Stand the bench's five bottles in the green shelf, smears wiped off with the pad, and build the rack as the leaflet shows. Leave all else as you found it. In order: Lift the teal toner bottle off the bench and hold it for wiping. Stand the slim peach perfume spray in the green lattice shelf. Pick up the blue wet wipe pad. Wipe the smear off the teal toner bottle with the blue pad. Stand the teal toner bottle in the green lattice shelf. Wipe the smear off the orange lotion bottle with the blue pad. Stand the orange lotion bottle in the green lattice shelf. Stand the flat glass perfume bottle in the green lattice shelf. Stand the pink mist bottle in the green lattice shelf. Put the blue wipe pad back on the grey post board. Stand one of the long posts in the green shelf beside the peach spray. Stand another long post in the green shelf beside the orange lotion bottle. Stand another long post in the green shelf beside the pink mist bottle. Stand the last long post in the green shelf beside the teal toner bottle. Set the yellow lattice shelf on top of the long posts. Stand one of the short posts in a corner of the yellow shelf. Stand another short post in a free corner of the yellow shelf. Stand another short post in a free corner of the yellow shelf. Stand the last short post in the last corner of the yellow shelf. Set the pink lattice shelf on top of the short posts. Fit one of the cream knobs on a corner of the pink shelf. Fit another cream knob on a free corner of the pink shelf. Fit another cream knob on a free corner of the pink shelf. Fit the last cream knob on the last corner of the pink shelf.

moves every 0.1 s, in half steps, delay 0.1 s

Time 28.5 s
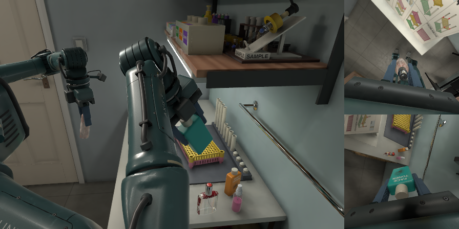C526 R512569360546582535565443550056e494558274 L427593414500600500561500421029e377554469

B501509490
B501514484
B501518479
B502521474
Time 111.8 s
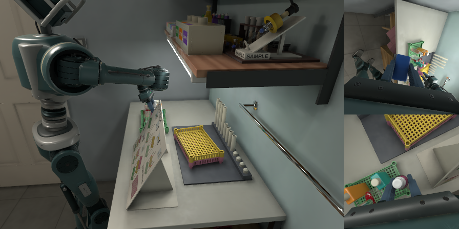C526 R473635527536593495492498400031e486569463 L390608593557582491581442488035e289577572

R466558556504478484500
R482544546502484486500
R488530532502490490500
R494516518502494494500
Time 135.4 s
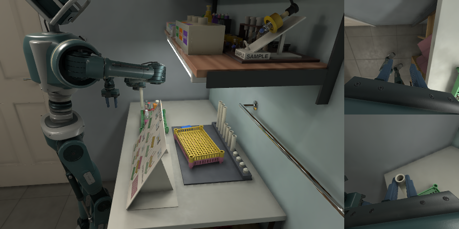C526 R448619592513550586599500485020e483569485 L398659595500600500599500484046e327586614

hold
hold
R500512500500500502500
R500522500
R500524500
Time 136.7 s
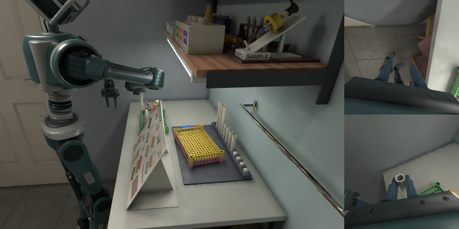C526 R448626592512548587599501486020e481575485 L397659595500600500599500484046e327586614

hold
hold
R502514498
R502504498
R502502498
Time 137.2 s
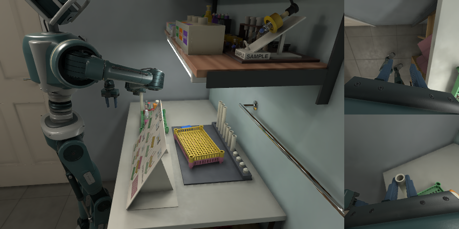C526 R448626592512548587599501486020e481576485 L397659595500600500599500484046e327586614

R500502498496500502515
R500502498
hold
hold
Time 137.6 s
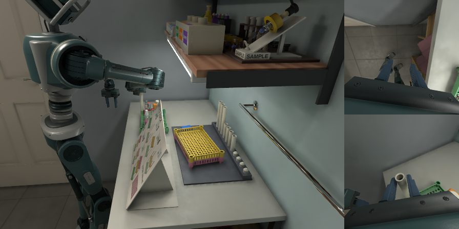C526 R448627592512550586599502486035e481575485 L398659595500600500599500484046e327586614

hold
hold
R500486492
R498468482
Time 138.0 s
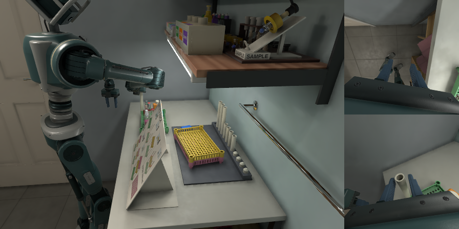C526 R448626591512550586599502486035e482574485 L398659595500600500599500484046e327586614

R496448472
R500442462500502498495
R534468452498514496500
R574504446496528494500
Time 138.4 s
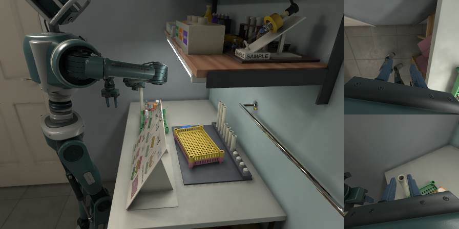C526 R450616583516550585598500481030e486567479 L397659595500600500599500484046e327586614

R596528452498534494500
R602534464498536496500e506512470
R606530472498536496500
R610524472498536496500
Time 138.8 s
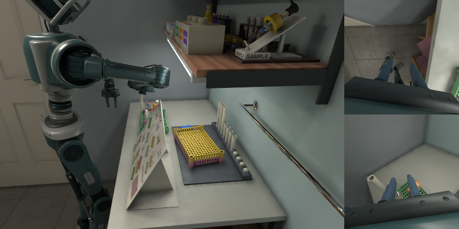C526 R469621576536551578592497460030e487569473 L398659595500600500599500484046e327586614

R608516470500536498500
R608508468500536500500
R608502466500536502500
R606498464500536502500
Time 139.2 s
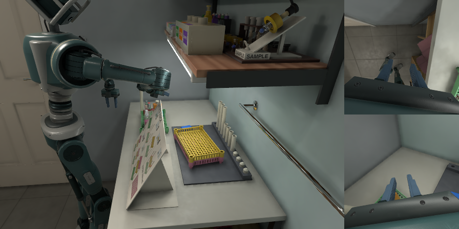C526 R493624570556551566578496437030e488571468 L398659595500600500599500484046e327586614

R604498462500536504500
R604498462500534506500
R604504464500532508500
R604508466500532508500
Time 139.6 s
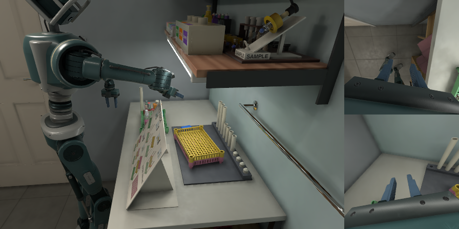C526 R518625561570554548557499418030e489570464 L398659595500600500599500484046e327586614

R602512464498534510500
R600512464498532510500
R600506462498530510500
R598498458498528512500e500488520
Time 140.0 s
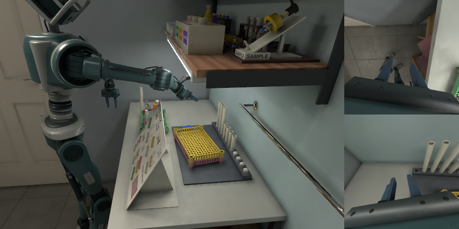C526 R538627555574559531538501408030e488570466 L398659595500600500599500484046e327586614

R594486456498528512500e500482520
R588476452496526510500
R574472454498522508500
R560470460498516506500
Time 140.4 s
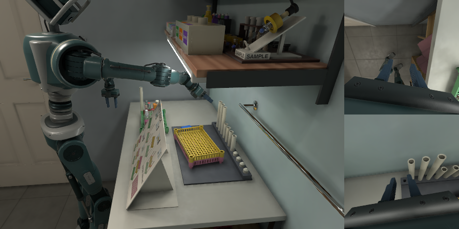C526 R558624545574566515519501402030e488567470 L398659595500600500599500483046e327586614

R542476470498512506500
R528482482498508504500
R514490492
hold
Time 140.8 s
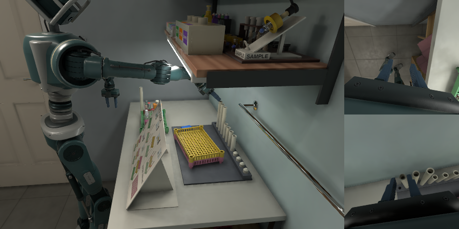C526 R566619540572569509511500401030e488565472 L398659595500600500599500484046e327586614

hold
R506518500
R514534502
R516540502
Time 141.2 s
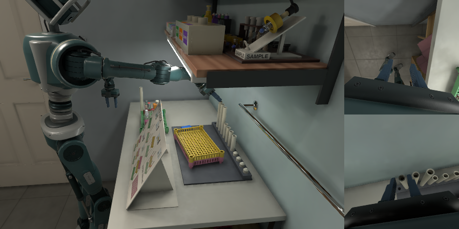C526 R567622540572569509511500401030e488565473 L398659595500600500599500484046e327586614

R516536502500500498500
R514532502
R510526502
R506516500
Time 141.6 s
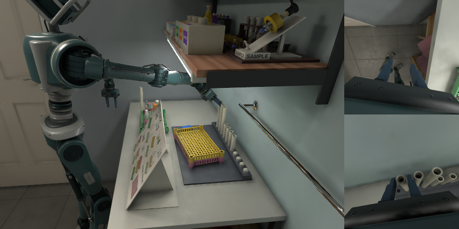C526 R570629541573568509511500401030e485570479 L398659595500600500599500484046e327586614

R504508500
R502504500
hold
hold
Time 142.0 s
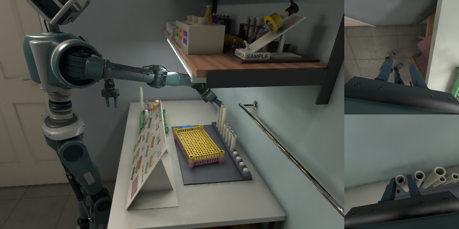C526 R571631541573568509511500401030e484572481 L398659595500600500599500484046e327586614

R500500500500500500470
hold
hold
hold
hold
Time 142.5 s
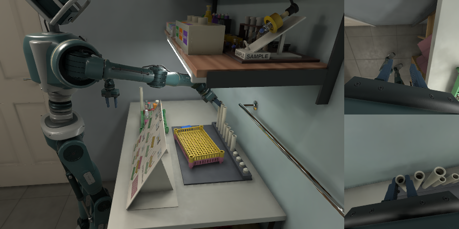C526 R571631541573568509511500401020e484572481 L398659595500600500599500484046e327586614

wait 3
R500492500
R500482500
R500468500
R494462504500500502500
R468466526500502508500
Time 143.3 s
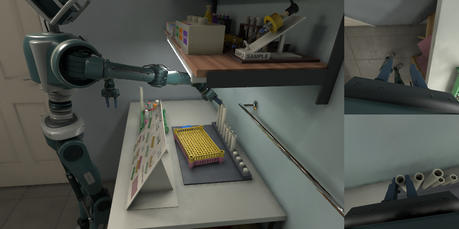C526 R571627541573568509512500401020e485570480 L398659595500600500599500484046e327586614

R438478552498504514500
R422490568498504514500e488484538
R418502568498506510500e482490542
R420508564498506508500e478498544
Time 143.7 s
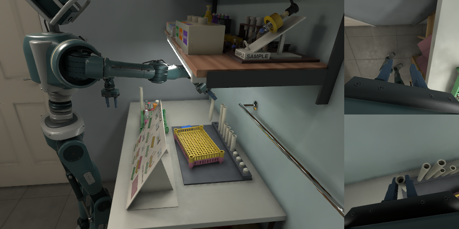C526 R560622550567574507510500400020e484566483 L398659595500600500599500484046e327586614

R420510566498506506500e472502550
R418508564500506504500
R418504564500504502500
R416500560500504500500
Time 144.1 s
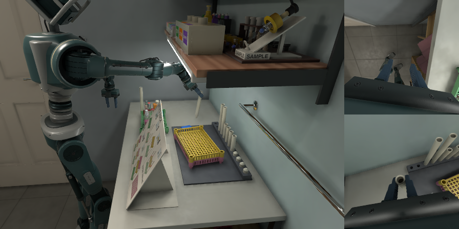C526 R542624563564577503505500400020e479566493 L398659595500600500599500483046e327586614

R416496556500502498500
R414490554500498494500
R412484550500496492500
R410480548502490490500
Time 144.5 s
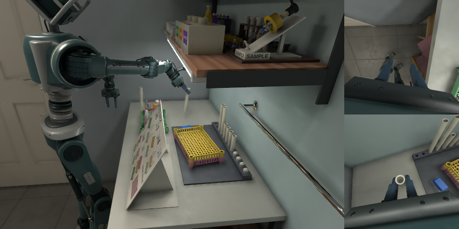C526 R524623575566575502504499400020e473567502 L398659595500600500599500484046e327586614

R410480546502482488500e492484510
R410486546502474488500
R408492546502470492500
R416500544502472496500
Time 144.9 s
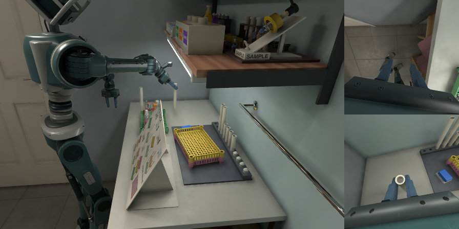C526 R504619585571569512517500401020e471564505 L398659595500600500599500484046e326586614

R432506540500476498500
R450510530500480500500
R468506520500486502500
R486502510
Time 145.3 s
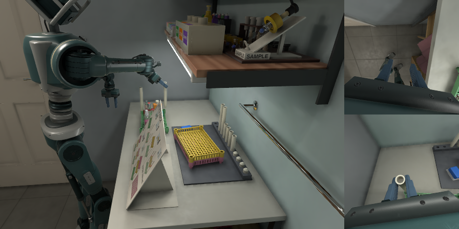C526 R489619593569568525534500406020e468565508 L398659595500600500599500484046e326586614

hold
R500502500
hold
hold
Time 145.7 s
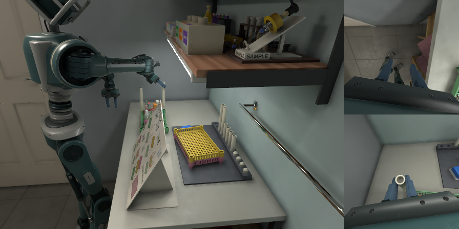C526 R487620595568568527537501407020e468565508 L398659595500600500599500484046e326586614

hold
R500510500
R502520500500500498500
R500522500
R500518500
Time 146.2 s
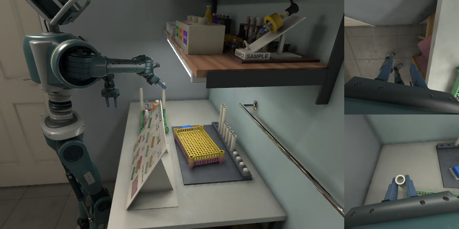C526 R487622594568568527537500407020e467567508 L398659595500600500599500484046e326586614

R500518500
R500520500
R500524498
R502530498
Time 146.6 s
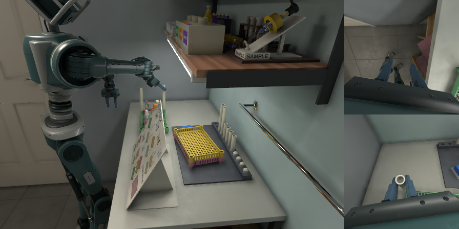C526 R487625595569567527537500407020e466569509 L397659595500600500599500484046e326586614

R502532500
R502532500
R502528500
hold
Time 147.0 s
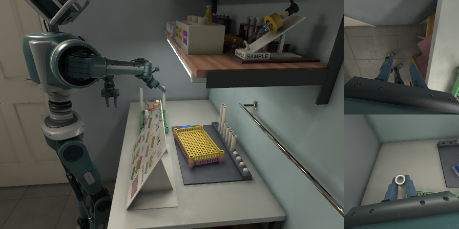C526 R487627595569567527537500407020e465570509 L397659595500600500599500484046e327586614

hold
R500514498
R500504498
R500502500
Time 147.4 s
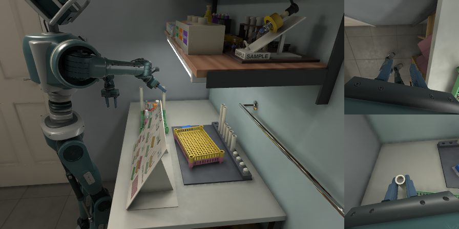C526 R487627595569567528537501407020e466570509 L397659595500600500599500484046e327586614

R500502500498500504515
hold
hold
hold
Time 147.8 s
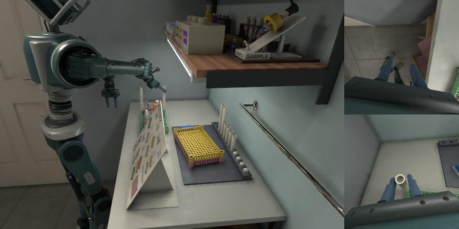C526 R487628595568568527537500407035e466570509 L398659595500600500599500484046e326586614

hold
hold
R494484496
R488466494
R478446492
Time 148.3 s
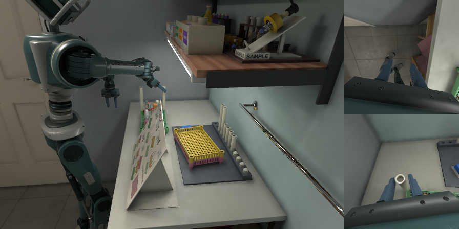C526 R486624594568568527537500407035e467568508 L398659595500600500599500484046e326586614

R480434488500502500495e514462496
R520444478500514496500e512464496
R568464468502526494500
R594490462502532492500
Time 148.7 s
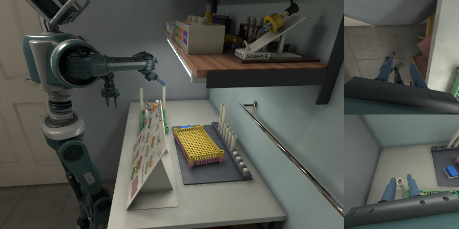C526 R488614590571567523530500405030e469562507 L397659595500600500599500484046e327586614

R598508460502530492500
R594522460502526492500
R594528458502524494500
R590528454502522494500
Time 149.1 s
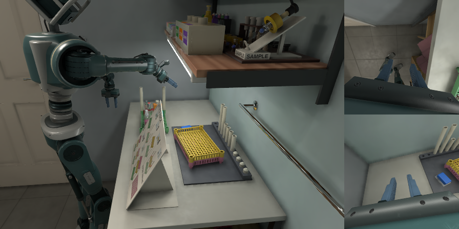C526 R511617581578562506507501400030e471565504 L398659595500600500599500484046e327586614

R588524450502520494500
R586522444502518496500
R584518442502518496500
R582514438502514498500
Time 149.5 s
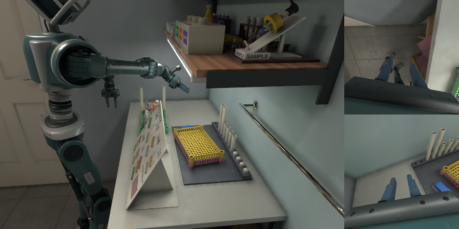C526 R528621571580560497495502400030e473568502 L398659595500600500599500484046e327586614

R580512436502512498500e522500470
R580508434502508500500e526496468
R576504434500504502500
R572502430500498504500
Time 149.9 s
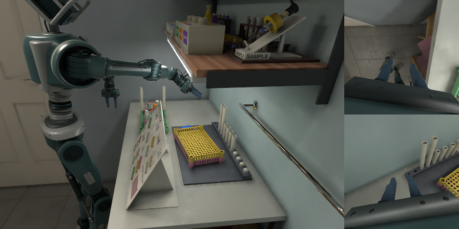C526 R545623558580560491487503401030e477568495 L398659595500600499599500484046e326586614

R568500426498492508500
R562492424498484510500
R556486424498476510500
R546482430498474510500
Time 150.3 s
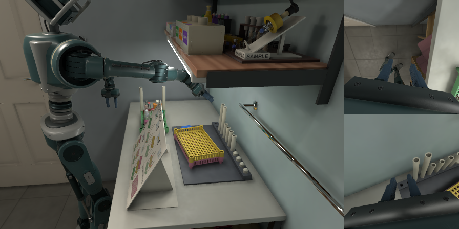C526 R561622540576565499497501400030e487565475 L398659595500600500599500484046e326586614

R536484440498476508500
R526488460500482506500
R518492474500490504500e504486466
R508496488e500488484
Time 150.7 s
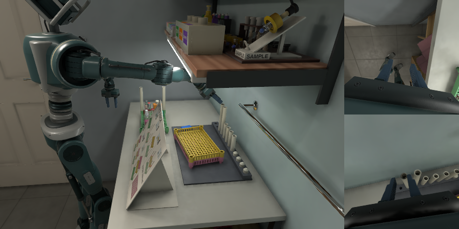C526 R567619531573568508510501401030e490563464 L398659595500600500599500484046e326586614

R502498496500498500500
hold
hold
R506518500
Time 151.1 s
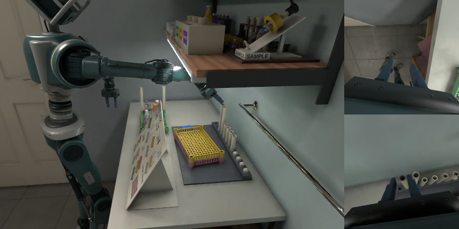C526 R567619530573568509512501401030e490562462 L398659595500600500599500484046e326586614

R514534500498500500500
R518542502
R516538504
R512532502
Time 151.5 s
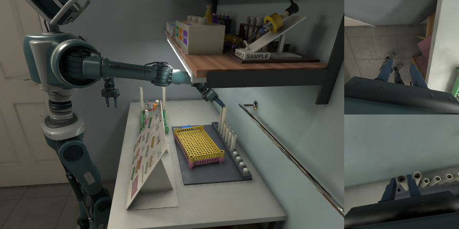C526 R570626530573568508512500401030e489565466 L398659595500600500599500484046e327586614

R510524500
R506516500
R504508500
R502504502
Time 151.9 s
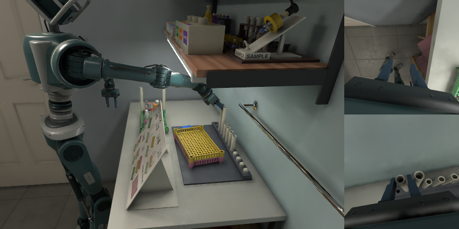C526 R572630530573568508512500401030e488569469 L398659595500600500599500484046e327586614

hold
R500500500
R500500498500502500470
hold
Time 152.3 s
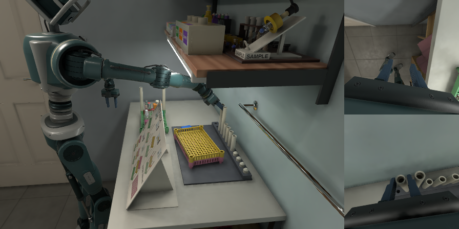C526 R572631531573568509512500401030e488569470 L398659595500600500599500484046e327586614

hold
hold
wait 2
R500492500
R500482500
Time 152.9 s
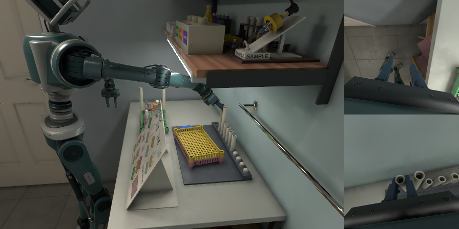C526 R572631530573568508511500401020e488569470 L398659595500600500599500484046e327586614

R500468500
R496460506500502500500
R480460534500514502500
R458470564500526504500
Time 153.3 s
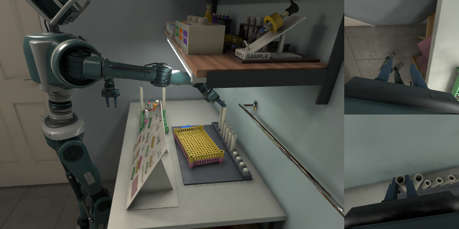C526 R572624531573568507509500400020e488565471 L398659595500600500599500484046e327586614

R438482576500534502500
R426494568498534500500
R416500556500528496500e472498568
R408502546500522494500
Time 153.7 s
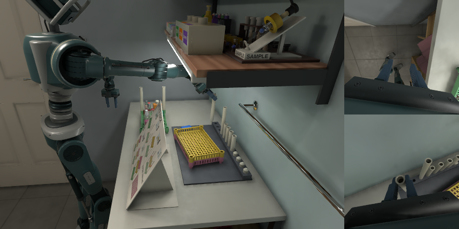C526 R560621544571569492489500401020e483565486 L398659595500600500599500484046e326586614

R404496538500516494500
R402492536500512494500
R402484534500506494500
R404478532500502496500
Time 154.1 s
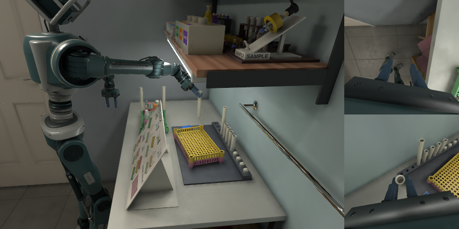C526 R539620553573566482476501403020e480564492 L398659595500600500599500484046e327586614

R404474530500500496500
R402470528e490482520
R404466524500498498500e490478522
R406460522500496498500
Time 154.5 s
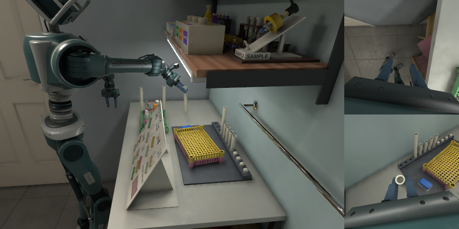C526 R518614559575564482475502403020e479562495 L398659595500600500599500484046e327586614

R408454518500494498500
R408450516498490500500
R412446508498488502500e494450514
R414442498498488504500e492420510
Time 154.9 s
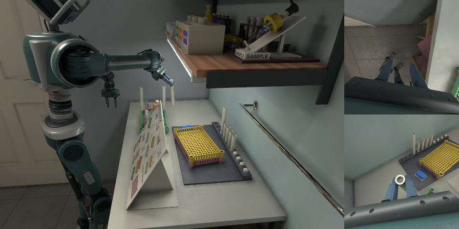C526 R498605563577562486480502402020e477557499 L398659595500600500599500484046e327586614

R416444480500486506500e494408500
R420448462498484508500e498408484
R432458440498484508500e502404466
R444472430498486510500e500408458
